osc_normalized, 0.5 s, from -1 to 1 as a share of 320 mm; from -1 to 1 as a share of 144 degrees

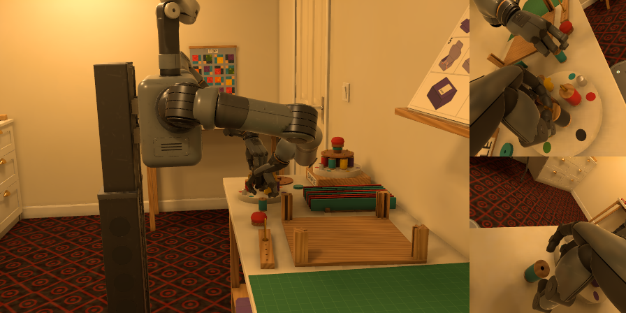R 347 146 51, 0 0 -100, -64 77 0, 29, tips 17 15 108, 27 78 109, 6 43 75, -13 40 66. L 349 342 83, 0 -3 -100, -34 94 -2, 0, tips 17 -36 107, 24 -52 109, 6 -45 63, -14 -43 57. Base. Camera 72 -1464 560, 11 97 -22, 99 -12 -2

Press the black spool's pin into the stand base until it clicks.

[-0.001, -0.001, -0.001, 0.000, 0.000, 0.000, 0.39, 0.000, 0.000, 0.000, 0.000, 0.000, 0.000, 0.000, 0.000, 0.000, 0.000, 0.000, 0.000, 0.000, 0.000, -0.036, 0.000, 0.000, 0.000, 1.00, 0.000, 0.000, 0.000, 0.000, 0.000, 0.000, 0.000, 0.000, 0.000, 0.000, 0.000, 0.000, 0.000, 0.000, 0.000]
